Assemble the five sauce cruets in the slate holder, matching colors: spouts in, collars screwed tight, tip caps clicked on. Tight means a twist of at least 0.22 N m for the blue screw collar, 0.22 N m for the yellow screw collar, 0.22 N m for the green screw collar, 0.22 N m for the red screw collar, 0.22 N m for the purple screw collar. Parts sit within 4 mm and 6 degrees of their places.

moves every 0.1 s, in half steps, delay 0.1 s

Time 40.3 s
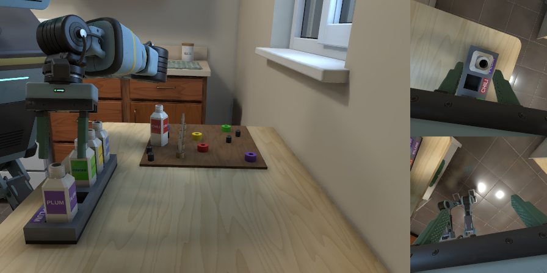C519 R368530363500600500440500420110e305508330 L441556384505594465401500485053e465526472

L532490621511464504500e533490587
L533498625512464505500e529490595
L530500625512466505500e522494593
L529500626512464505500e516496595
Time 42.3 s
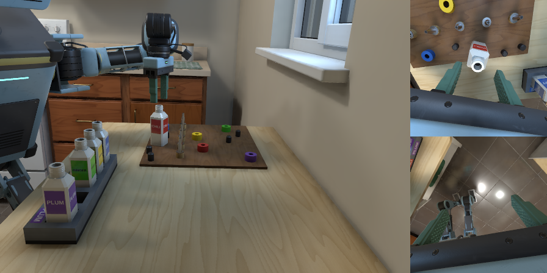C519 R368530363500600500440500420110e305508330 L467555494500600500468500405058e454527565

L501512502
L501528504
L500552503
L500568500
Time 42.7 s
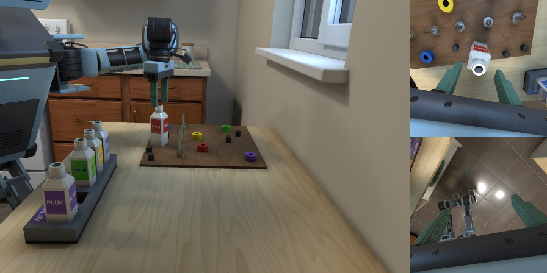C519 R368530363500600500440500420110e305508330 L468559495499600500468500405058e453528566

L500566500
L500554500
L500530500
hold
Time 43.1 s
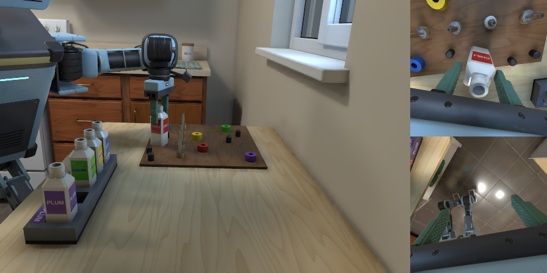C519 R368530363500600500440500420110e305508330 L467572495499600501468500405058e451530569

hold
L500500500500500500471
L500500500
hold
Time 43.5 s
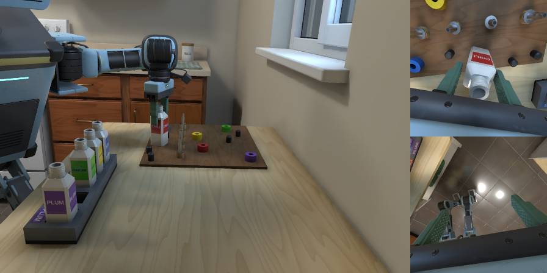C519 R368530363500600500440500420110e305508330 L467573495499600500468500405056e451530569

hold
hold
hold
L500478500500496500500
L499454498500488500500
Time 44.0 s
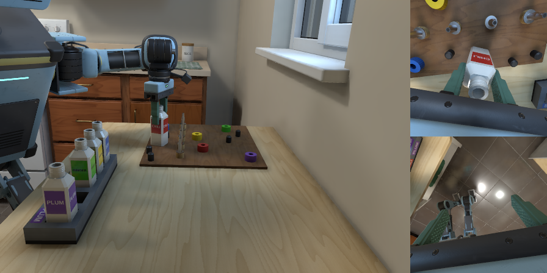C519 R368530363500600500440500420110e305508330 L467572495499600501468500405043e451530569

L497424490500476500500
L494404477500464500500
Re500500500 L486404452500458500500e549472439
L479420427500456500500e556464417
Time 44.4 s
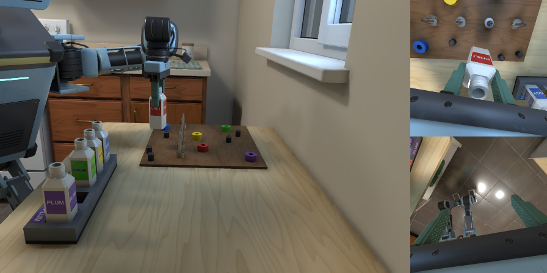C519 R368530363500600500440500420110e305508330 L467558493500600500485500401043e455528564

L474444405503456500500e560462399
L468464392501454502500e550454394
L466472386500454500500e535440398
L467474387500454500500e524438400
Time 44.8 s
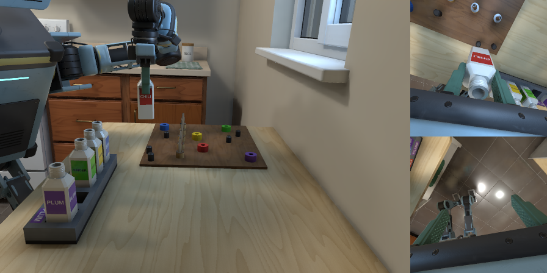C519 R368530363500600500440500420110e305508330 L460544470499600501523501403043e467519544

L468474386500454500500e516444394
L468474386498456501500e509456391
L467474387497456500500e499458389
L467474387499454498500e489458390
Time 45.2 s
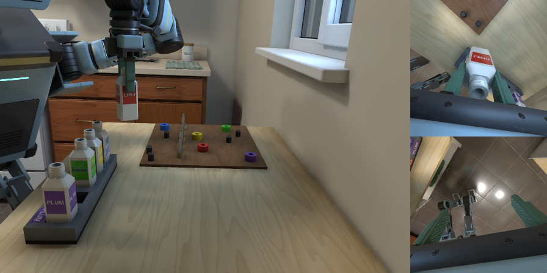C519 R368530363500600500440500420110e305508330 L453538446499600501554502416043e471507520

L467474387500454500500e481460389
L468476386500454500500e472464391
L468474386497454500500e463466396
L468480389497456500500e457474398
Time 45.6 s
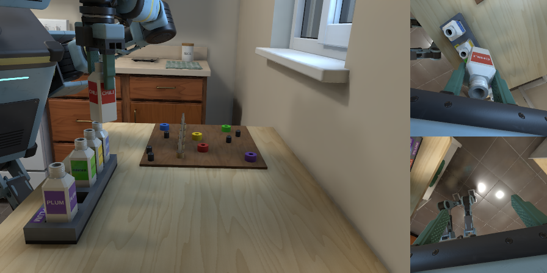C519 R368530363500600500440500420110e305508330 L447533424499600502577502436043e466498495

L470500395500456500500e457486403
L475530404500454500500e463502417
L482570432497454500500e484522446
L493602459497456500500
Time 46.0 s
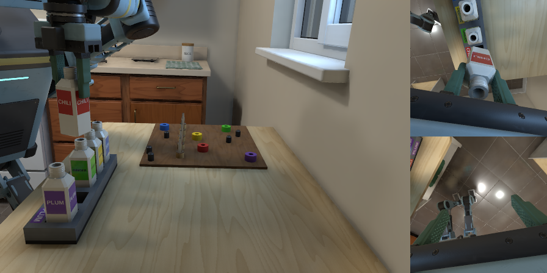C519 R368530363500600500440500420110e305508330 L439536400499600501595501469043e457495474

L499614480498456501500
L500610490500458500500
L500584497500470500500
L500556500500482500500
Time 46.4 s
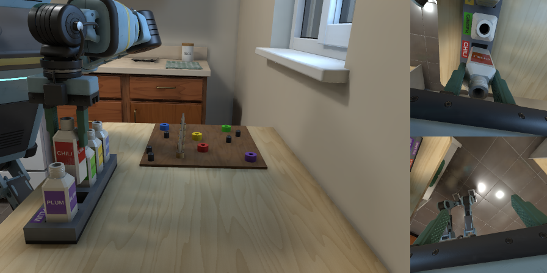C519 R368530363500600500440500420110e305508330 L438557395499600501600501497043e459505469

L501528502500490500500
L500508500
hold
hold
L498510501
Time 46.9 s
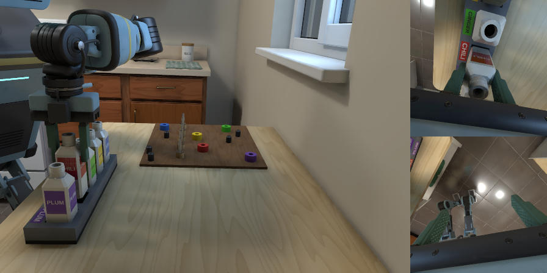C519 R368530363500600500440500420110e305508330 L438564395499600501600501507043e460509469

L498520501
L500526500
L500526500
L500528500
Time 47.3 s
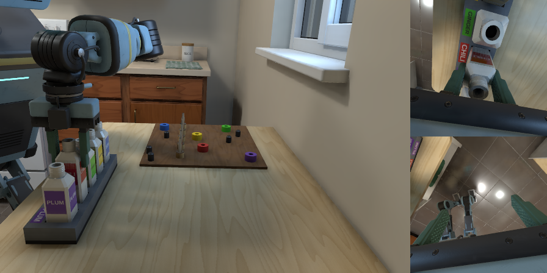C519 R368530363500600500440500420110e305508330 L438568395499600501600501506043e461511469

L500526500
L500514500
L500504500
hold
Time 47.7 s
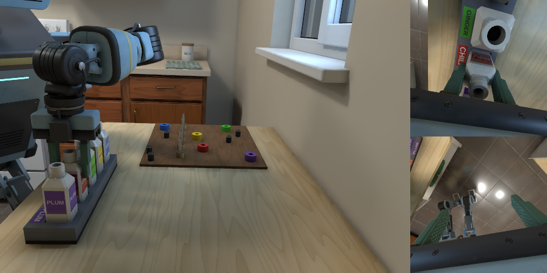C519 R368530363500600500440500420110e305508330 L438573395499600501600501506043e461513469

hold
L500502500500502500510
hold
hold
hold
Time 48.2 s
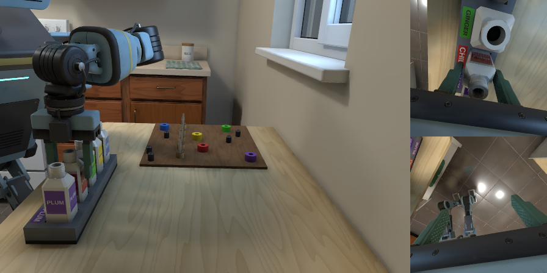C519 R368530363500600500440500420110e305508330 L438573396499600500600501505053e461513469

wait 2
L500476500
L501450502e494468505
L506420511
L516406526
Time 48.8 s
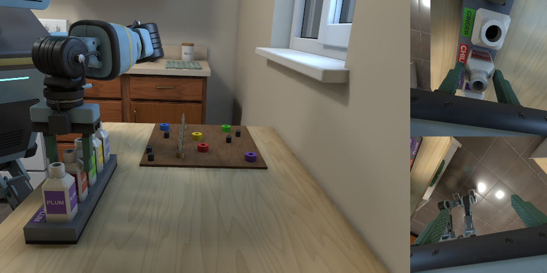C519 R368530363500600500440500420110e305508330 L438568396499600500600501505053e461510469

L537434558
L557476588e537488592
L567508603
L568524605
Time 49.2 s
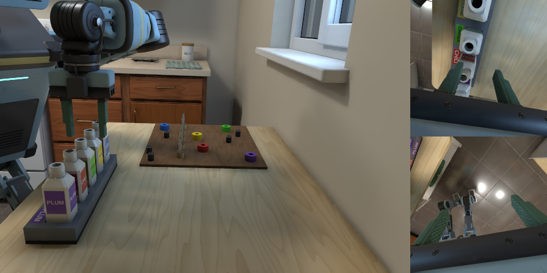C519 R368530363500600500440500420110e305508330 L446555407499600500600501505053e465504482

L568530605
L568528605500500500479e519522611
L568528605e509518612
L565528604
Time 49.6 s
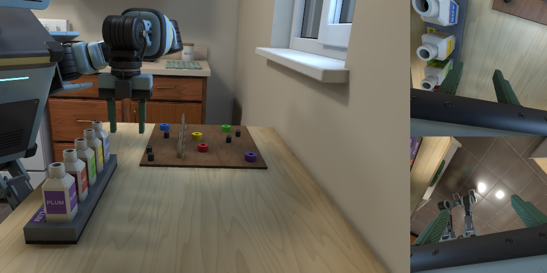C519 R368530363500600500440500420110e305509330 L459559427499600500600501505053e472509506

L567528603503498500500
L568530605
L567530603e482528595
L560528595e477522586
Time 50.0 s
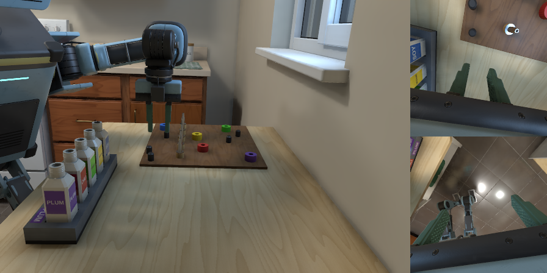C519 R368530363500600500440500420110e305509330 L475567453499600500600501506032e471516529

L547526573
L531524547
L515516521502500499500
hold
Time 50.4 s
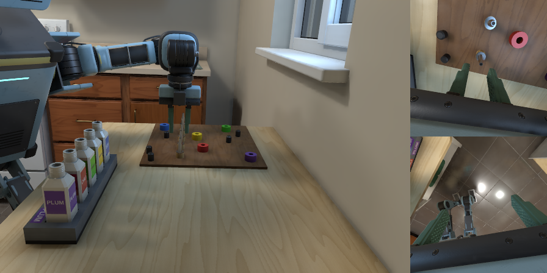C519 R368530363500600500440500420110e305509330 L486572469499600500600501506032e467521543

L500500500
hold
L500502500
L499508498
L497520497
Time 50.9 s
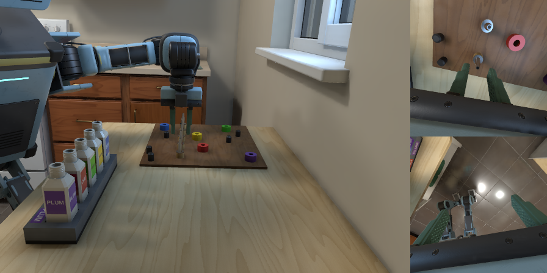C519 R368530363500600500440500420110e305509330 L486573470499600501600501506032e467521544

L497536497
L499548498
L500548500
L500538500
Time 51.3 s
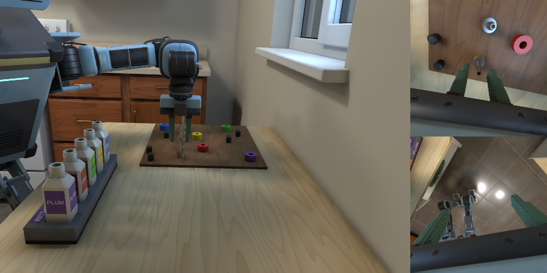C519 R368530363500600500440500420110e305509330 L486580469499600501600501506032e468524543

L500522500
hold
hold
L500498500500500500468
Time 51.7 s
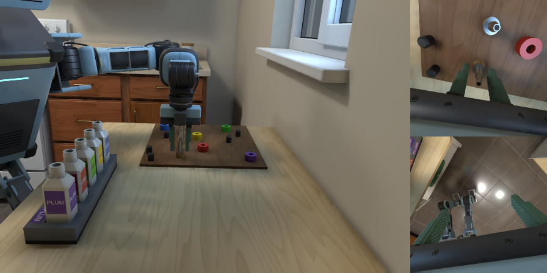C519 R368530363500600500440500420110e305509330 L486586469499600501600501506032e468526543

hold
hold
hold
hold
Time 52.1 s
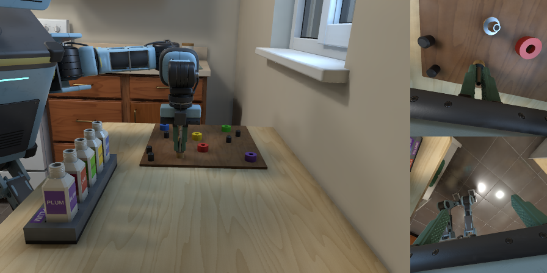C519 R368530363500600500440500420110e305509330 L486586469499600501600501506011e468526543

hold
L500480497
L497460490e499480493
L481448461e509468470
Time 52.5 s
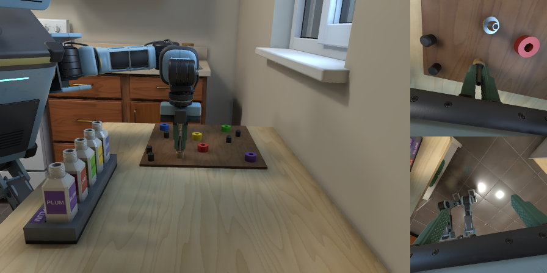C519 R368530363500600500440500420110e305509330 L486583469499600501600501506010e468525543

L463446430
L453452409
L449460400
L447466398e514472403
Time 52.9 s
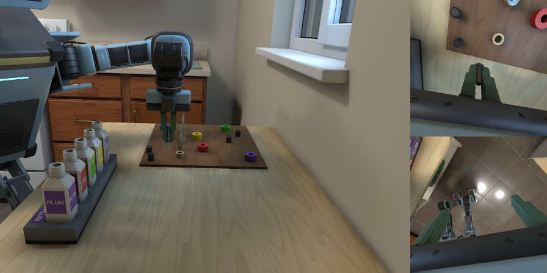C519 R368530363500600500440500420110e305508330 L478572453499600501600501506010e471519532

L447466398e507470401
L447464398e499468398
L447464398e493474400
L447466398e485476401
